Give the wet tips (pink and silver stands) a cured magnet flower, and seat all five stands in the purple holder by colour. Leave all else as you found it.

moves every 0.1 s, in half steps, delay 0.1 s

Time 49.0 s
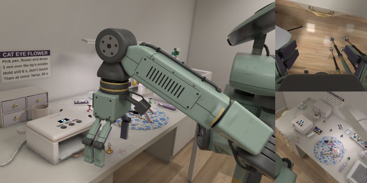C516 R490571366500600500542500591120e568552346

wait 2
R500502500
Re502494497
Re503490495
Re504488493
Re506488492
Re506484492
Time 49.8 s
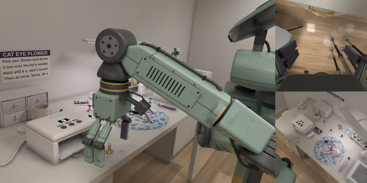C516 R490571366500600500542500591120e569550345

Re507482493
Re507484493
Re506484492
Re506482492
Re507480493
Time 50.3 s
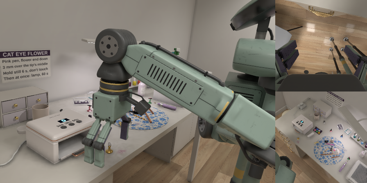C516 R490571366500600500542500591120e570546343

Re507480493
Re506482492
Re506480492
Re506478495
Re506480495
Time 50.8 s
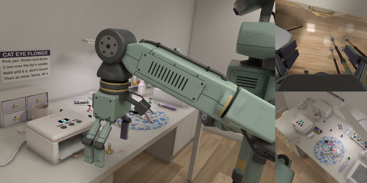C516 R490571366500600500543500590120e572540341

Re505484496
R500498500e502488497
Re501492498
hold
Re500496500
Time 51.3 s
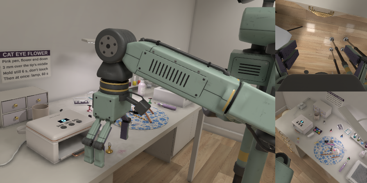C516 R490571366500600500543500591120e573536340

hold
hold
hold
hold
R487498508e492480504
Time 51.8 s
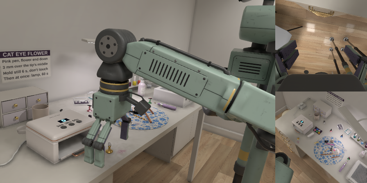C516 R490571366500600500542500591120e573536340

R470498516501504503500e484464509
R445496528505514511500e467484506
R424496540511524520500e456514501
R402496555521538529500e446544497
R387496563529552536500e439566497
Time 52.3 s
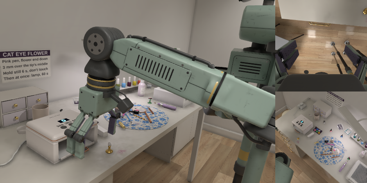C516 R474570375488599509558499582120e564536341

R383496566535558538500e430576503
R382494567542562538500e416584513
R383494566545560533500e403582526
R385492567546556529500e390570541
R395494562537546520500e389546553
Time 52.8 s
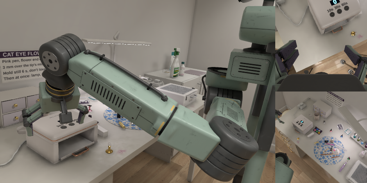C516 R447569390477584549589498545120e546552344

R414498552527532514500e406524552
R438498538517518507500e433506542
R458496522e460494526
R480496508
R493498503
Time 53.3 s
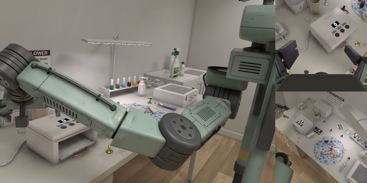C516 R429568400483572567597499525120e524557355

hold
hold
R500502514499500502460
R501502534497500501460
R504502568488500497460
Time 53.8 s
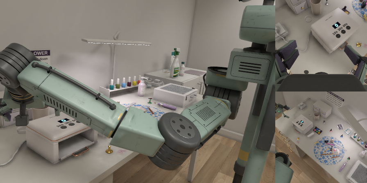C516 R429568402482572567597500525118e524557356

R512504593476500493460e478472514
R533508612462500491460e479448517
R559512613453500487460e483432518
R590516592451500486460e490430515
R613518569451500486460e502432508
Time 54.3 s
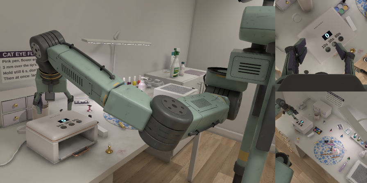C516 R438570428489590543597500525077e520548359

R626524535457498488460e521444495
R634526516463500490463e532452485
R630540497471500490500e536472479
R618558491475500490500e535486478
R589580486480500491500
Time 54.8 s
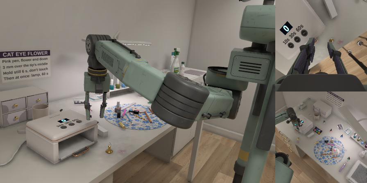C516 R471579435496599509596501526032e525534357

R561588486486500493500
R533572491492500494500
R515548496497500498500
R506524499
hold
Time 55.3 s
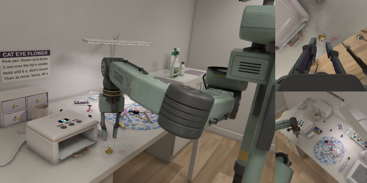C516 R483596432500600500596500526026e528538354

hold
hold
R500508500500502500500e499500502
R502518501500504500500e500502500
R502526501500504500500
R500526500500504500500
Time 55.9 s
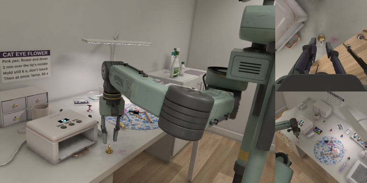C516 R483599432500600500597500525026e528539354

R500522500
R500516500
hold
hold
R500500500
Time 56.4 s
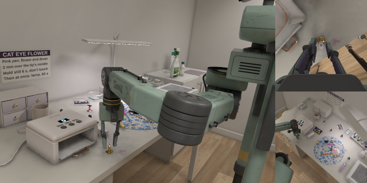C516 R483603432500600500597500523026e528542354

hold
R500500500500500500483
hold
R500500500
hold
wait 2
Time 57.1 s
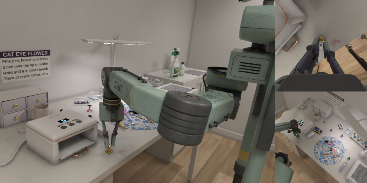C516 R483603432500600500597500523012e528542354

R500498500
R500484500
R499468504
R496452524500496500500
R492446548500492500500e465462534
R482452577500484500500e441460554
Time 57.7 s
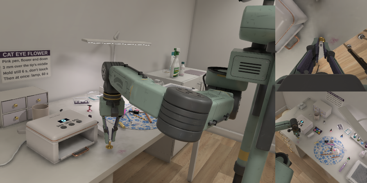C516 R483597434500600500597500524012e527539355

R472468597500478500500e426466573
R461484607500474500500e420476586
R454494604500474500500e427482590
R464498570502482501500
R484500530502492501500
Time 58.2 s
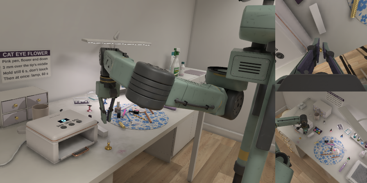C516 R475590458500600499591500542009e509531374

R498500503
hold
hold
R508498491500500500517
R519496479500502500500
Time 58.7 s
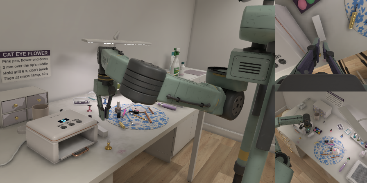C516 R473590462500600500589500545009e506531378

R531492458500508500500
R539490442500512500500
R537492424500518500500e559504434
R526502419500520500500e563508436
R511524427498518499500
